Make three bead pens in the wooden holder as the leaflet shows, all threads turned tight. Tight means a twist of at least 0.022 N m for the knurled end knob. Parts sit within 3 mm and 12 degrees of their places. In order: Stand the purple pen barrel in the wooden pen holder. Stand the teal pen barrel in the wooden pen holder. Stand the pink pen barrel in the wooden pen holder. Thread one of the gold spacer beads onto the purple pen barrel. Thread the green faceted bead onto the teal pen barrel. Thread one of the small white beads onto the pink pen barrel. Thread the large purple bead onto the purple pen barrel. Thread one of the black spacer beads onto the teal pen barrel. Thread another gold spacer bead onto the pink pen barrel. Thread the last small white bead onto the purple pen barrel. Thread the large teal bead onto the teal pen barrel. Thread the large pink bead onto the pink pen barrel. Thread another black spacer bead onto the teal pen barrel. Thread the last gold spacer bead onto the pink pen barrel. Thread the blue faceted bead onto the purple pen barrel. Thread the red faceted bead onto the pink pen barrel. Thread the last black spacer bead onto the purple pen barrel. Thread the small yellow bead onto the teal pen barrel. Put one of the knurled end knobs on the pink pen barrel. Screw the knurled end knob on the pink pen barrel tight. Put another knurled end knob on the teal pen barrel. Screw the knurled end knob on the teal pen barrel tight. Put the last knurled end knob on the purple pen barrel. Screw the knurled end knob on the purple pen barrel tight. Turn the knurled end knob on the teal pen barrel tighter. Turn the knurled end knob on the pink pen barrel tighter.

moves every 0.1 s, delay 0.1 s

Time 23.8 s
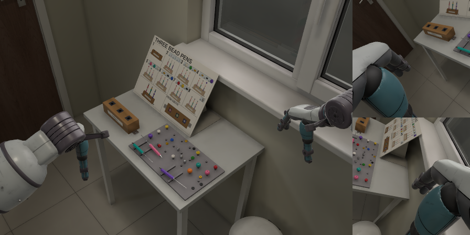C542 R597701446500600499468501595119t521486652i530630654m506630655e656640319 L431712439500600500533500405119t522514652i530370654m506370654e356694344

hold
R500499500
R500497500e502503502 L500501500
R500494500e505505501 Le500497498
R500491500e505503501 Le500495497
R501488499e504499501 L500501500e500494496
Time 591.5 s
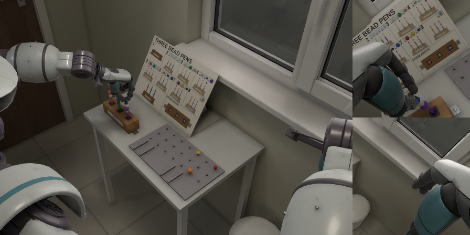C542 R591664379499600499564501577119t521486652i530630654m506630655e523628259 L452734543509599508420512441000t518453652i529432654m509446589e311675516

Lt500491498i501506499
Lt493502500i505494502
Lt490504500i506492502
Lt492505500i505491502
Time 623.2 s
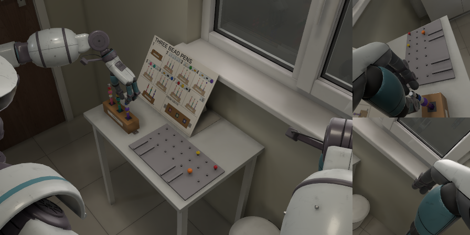C542 R591664379499600499564501577119t521486652i530630654m506630655e523628259 L452735544500600501412500548015t521460654i533424654m509424655e327678521

L498500498500460500500
L499499497500461499500
L500499498500463499500
L500500498500463499500e487512493
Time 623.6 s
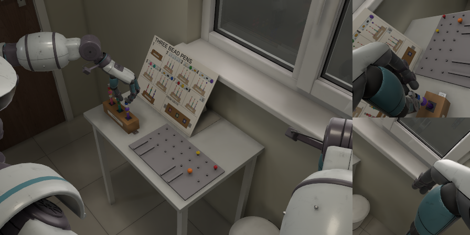C542 R590664379499600499564501577119t521486652i530630654m506630655e523628259 L452735543499600501400499496015t521460654i533424654m509424655e318676518

L501500498501463499500e495527492
L501501498501460500500e504539491
L501499499501456500500e514539493
L501499498501459500500
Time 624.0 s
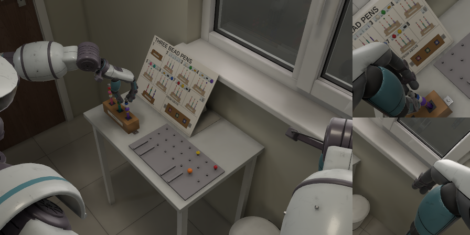C542 R591664379499600499564501577119t521486652i530630654m506630655e523628259 L452735543499600500416499446015t521460654i533424654m509424655e316684516

L501499499502475500500
hold
hold
Lt500495500i500502500m500503500
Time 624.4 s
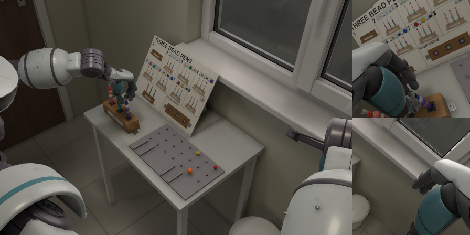C542 R591664379499600499564501577119t521486652i530630654m506630655e523628259 L452735542500600500436500423015t521460654i533424654m509424655e320692515

L500500500t500493500i500504500m500505500
Lm500505500
Lt500494499i500504500m500506499
Lt500495500i500504500m500506500
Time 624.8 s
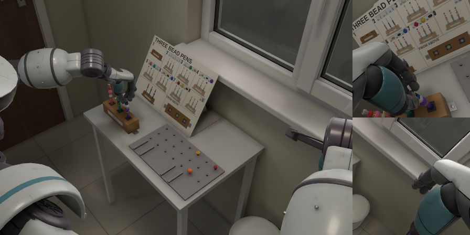C542 R591664379499600499564501577119t521486652i530630654m506630655e523628259 L452735542499600501436500423005t521454654i533427654m509429655e321692515

Lt500500499i500505500m500501500
Lt500497498i500501499m500500499
Lt501493497i499501499m500501498
Lt501491497m500503498
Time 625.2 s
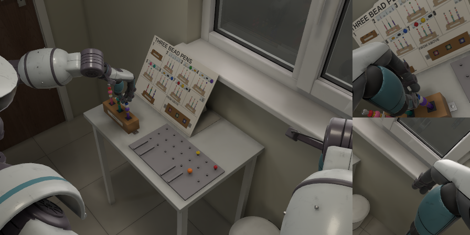C542 R591664379499600499564501577119t521486652i530630654m506630655e523628259 L452735542499600501436500423003t521453653i534429654m509431654e321692515

Lt501494498m500502499
L500500500500506500500t501495499i500503499
L499500500500523500500
L499500502500538500500t500495499e484480501
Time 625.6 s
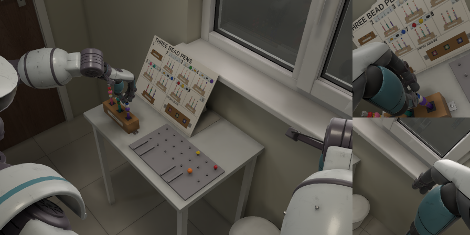C542 R591664379499600499564501577119t521486652i530630654m506630655e523628259 L452735542499600501434500425002t522451652i533428655m509431654e320692515

L499499503500542500500t500494498m500502499
L499499503499540499500t500493498m500503499
L501499502499539499500i499504499
L501499502499538499500
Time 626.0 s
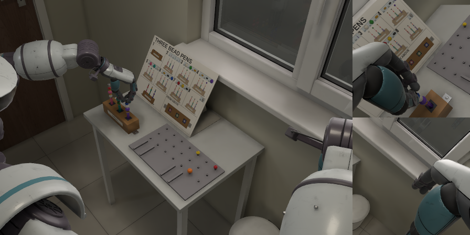C542 R591664379499600499564501577119t521486652i530630654m506630655e523628259 L452735543499600502403499476000t523450652i534428655m509432653e316686515

L501499502499539499500t499493498
L501499502499541499500i499505498
L502499502499543500500e533504509
L503498501499531500500
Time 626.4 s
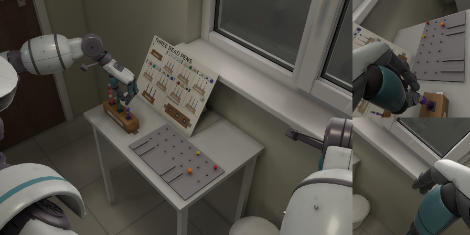C542 R591664379499600499564501577119t521486652i530630654m506630655e523628259 L451735544501600502405500531000t524449652i534427655m509434653e321687517

L503498500500515500500
hold
hold
hold
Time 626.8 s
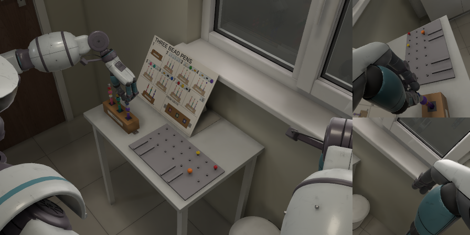C542 R591664379499600499564501577119t521486652i530630654m506630655e523629259 L452735544501600501413500550000t524449652i534427655m509435652e328687518

hold
hold
hold
hold
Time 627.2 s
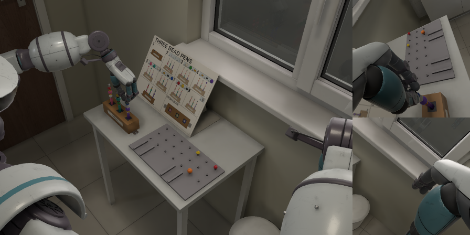C542 R591664379499600499564501577119t521486652i530630654m506630655e523628259 L452735544501600501413500550000t524449652i534427655m509435652e328687519

hold
hold
hold
Lt499495498
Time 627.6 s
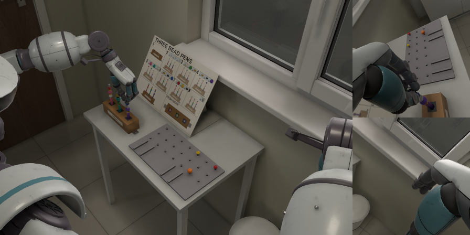C542 R591664379499600499564501577119t521486652i530630654m506630655e523628259 L452735544501600501413500550000t524449652i534427655m509435652e328687519

Lt498500499i499504499m500497501
Lt498505501i499502500m500494502
Lt498507501i499501500m500493502
Lt498506501m501494502
Lt499505500i500501499m501496501
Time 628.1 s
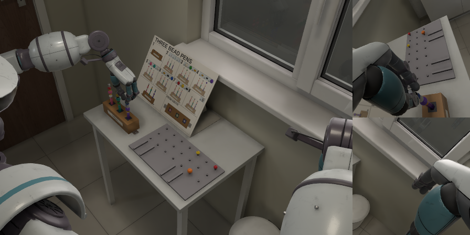C542 R591664379499600499564501577119t521486652i530630654m506630655e523628259 L452735544501600501413500550003t522453653i534427655m509431654e328687519

Lt499501500i500501500m500499500
hold
Lt500499500m500501500
Lt500503500i500496500m500497500
Lt500504500i500495500m500496500
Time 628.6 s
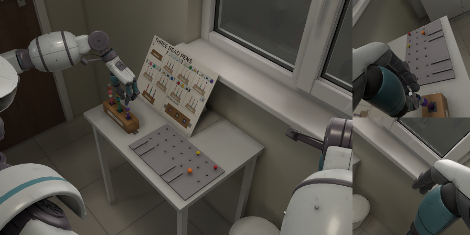C542 R591664379499600499564501577119t521486652i530630654m506630655e523628259 L452735544501600501413500550008t521456653i533429655m509428655e328687519

hold
hold
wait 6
L498501501
L496501501
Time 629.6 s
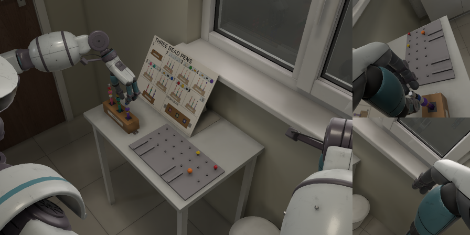C542 R591664379499600499564501577119t521486652i530630654m506630655e523628259 L452735544501600501413500550016t521460653i533424655m509424654e328687519

hold
hold
L500500500
hold
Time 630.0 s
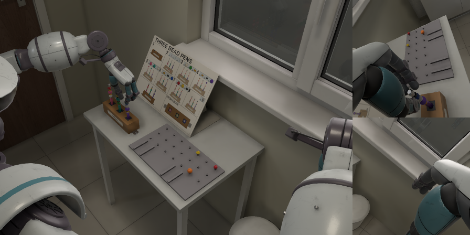C542 R591664379499600499564501577119t521486652i530630654m506630655e523628259 L451735544501600501413500550016t521460653i533424655m509424654e328687518

L500500500500497500500
L499500499500485500500
L499500499499472500500
L498500498500465500500
L499500497500463500500
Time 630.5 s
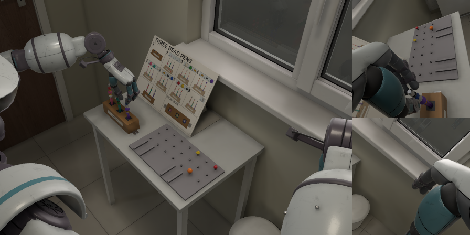C542 R591664379499600499564501577119t521486652i530630654m506630655e523628259 L451736544500600501407500538016t521460653i533424655m509424654e323687517

L500500497500463499500e479492495
L501500498500463499500
L501499498501463499500
L500500497501463500500
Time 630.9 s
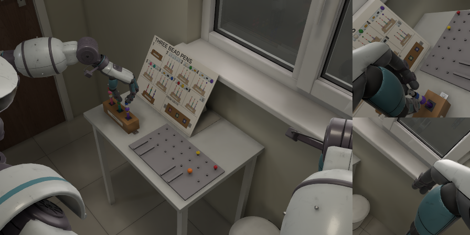C542 R591664379499600499564501577119t521486652i530630654m506630655e523629259 L451735543499600500401499487016t521460653i533424655m509424654e315684515

L501500497501462500500
L502500498501462500500
L502501498501463500500
L502500499501463501500e526512504
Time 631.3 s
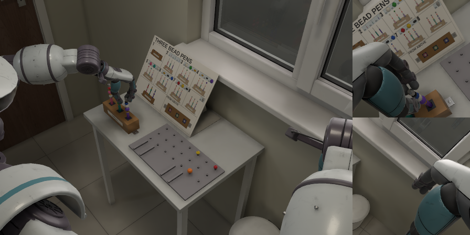C542 R591664379499600499564501577119t521486652i530630654m506630655e523629259 L451735542500600500425500434016t521460653i533424655m509424654e317687515

L502500499501463501500
L503499499501462501500
L503500499501462501500
L503499500501465502500e541513504
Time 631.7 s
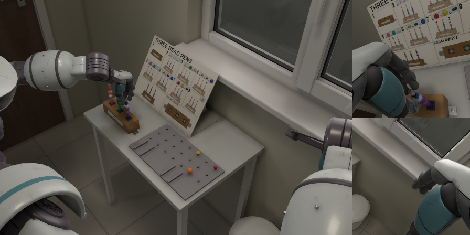C542 R591664379499600499564502577119t521486652i530630654m506630655e523628259 L452735542500600499468500405016t521460653i533424655m509424654e328693516

L502500500501477502500
hold
hold
hold
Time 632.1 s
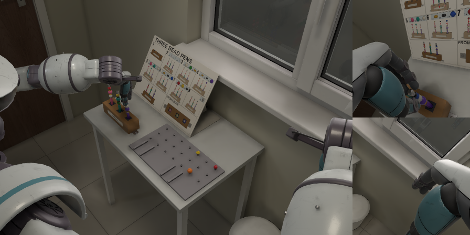C542 R591664379499600499564502577119t521486652i530630654m506630655e523628259 L453735542500600500501500400016t521460653i533424655m509424654e339697517

hold
Lt500495500i500504500m500504500
Lt500494500i500506500m500505500
Lt500494500m500505500
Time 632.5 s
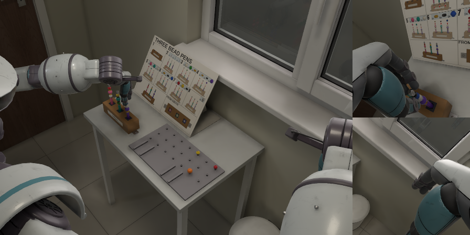C542 R591664379499600499564501577119t521486652i530630654m506630655e523628259 L452735542499600500501500400016t521460653i533424655m509424654e339697517

Lt500495500i500506500m500505500
Lt500495500i500506500m500505500
Lt501500500i500502500m500505500
Lt501497499i500502499m500501499
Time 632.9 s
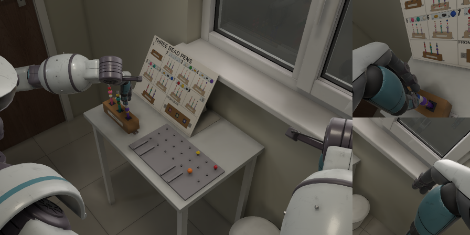C542 R591664379499600499564501577119t521486652i530630654m506630655e523628259 L452735542499600500501500400003t521454654i534431655m509430655e339697517

Lt501493497i499502498m500502498
Lt501489496i499504498m500502497
Lm500503498
L499500499499508500500i499505498m500504498
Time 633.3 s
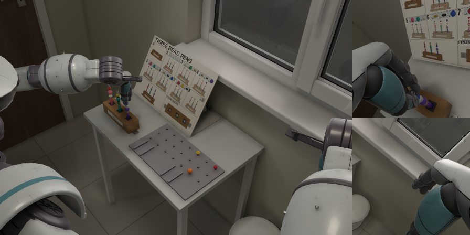C542 R591664379499600499564501577119t521486652i530630654m506630655e523628259 L452735542499600500501500400002t522453653i534431655m509431654e339697517

L499500500499522500500
L498500501500532500500
L497499501500536499500e461484497
L497499500500537499500
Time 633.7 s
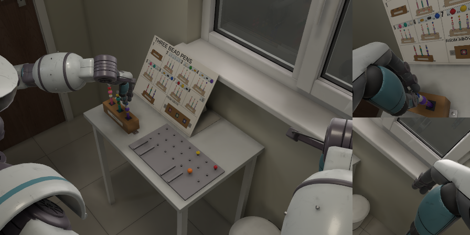C542 R591664379499600499564501577119t521486652i530630654m506630655e523628259 L452736542498600500476500403000t522451652i534431654m509431654e332694517

L497499501499538498500
L498499501499538498500e469483496
L498499502499538498500
L499499502500537499500
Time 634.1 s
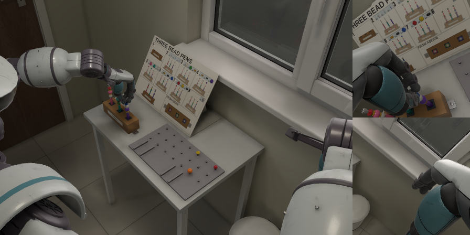C542 R591664379499600499564501577119t521486652i530630654m506630655e523628259 L451736542498600501430499428000t524450652i534430655m509433653e319688515

L499499502499537499500
L499499502499537499500
L499498503499538499500
L500498503499538499500e509497504
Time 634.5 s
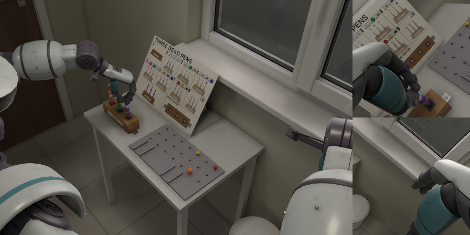C542 R591664379499600499564501577119t521486652i530630654m506630655e523628259 L451736543498600501404499472000t524449652i535429655m509434653e315684515

L500498502499537499500
L500498502500537499500
L501498502500538499500
L502498502499530500500
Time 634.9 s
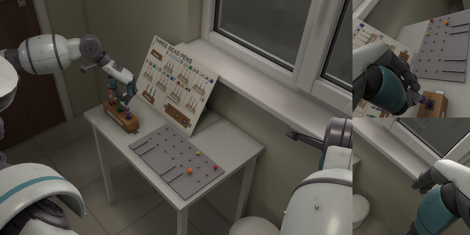C542 R591664379499600499564501577119t521486652i530630654m506630655e523628259 L451736543500600502403500524000t524448651i535429655m509435652e320685517

L502498501499516500500
hold
hold
hold
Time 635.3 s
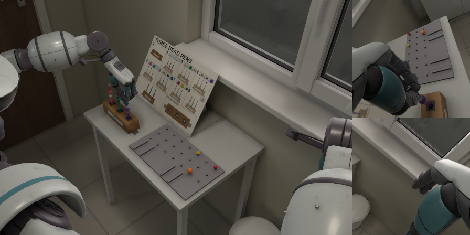C542 R591664379499600499564502577119t521486652i530630654m506630655e523628259 L451736544501600501413501550000t523448651i535429655m509436652e327687518

hold
hold
L500499499
hold
L499498499
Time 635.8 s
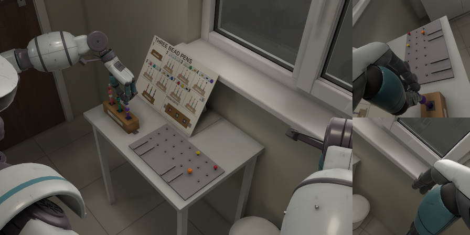C542 R591664379499600499564501577119t521486652i530630654m506630655e523628259 L451736544501600501413501549000t523448651i535429655m509436652e327686518

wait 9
Lt499496499m500498501
Lt499499500i498506499m500497502
Lt498504501i499502499m500494502
L500499499t498507501i499500499m501492502
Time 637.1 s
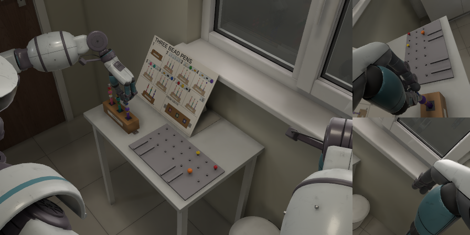C542 R591664379499600499564501577119t521486652i530630654m506630655e523628259 L451735544501600501413501549000t523448652i535428656m508436652e327686518

Lt498507501m501492502
Lm501492503
Lm501494503
Li498503499m500495502
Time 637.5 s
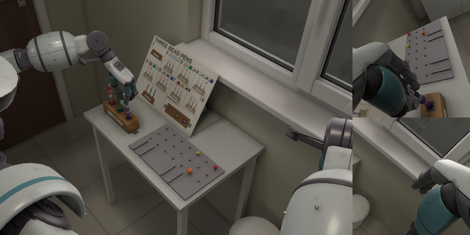C542 R591664379499600499564501577119t521486652i530630654m506630655e523628259 L451735544501600501413501549007t521455653i535426655m509429654e327686518

L500500500500500501500i499503499m500497501
Li500501500m500501499
Lm500502499
Lm500503499
